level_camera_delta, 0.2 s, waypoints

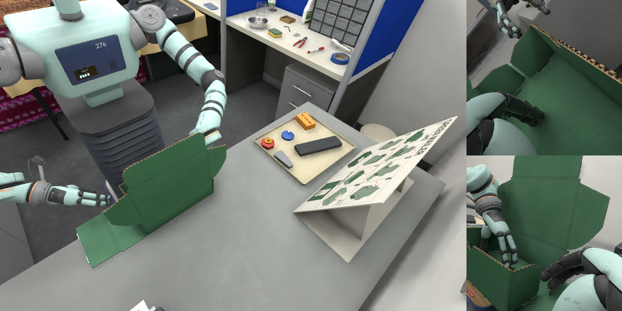R -363 600 363, 51 74 45, 83 -28 -48, 64, tips 12 1 104, 18 77 105, 4 77 105. L -145 651 428, -1 100 -2, 72 3 69, 81, tips 13 9 103, 18 -89 104, 3 -90 105. Base. Camera 1484, 2 75 66, 100 -3 0

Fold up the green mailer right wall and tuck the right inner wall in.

R467511486460465496501t500500500i500500501m499499500 L501509503503501499490t498497501i500500500m503510502 B499500500
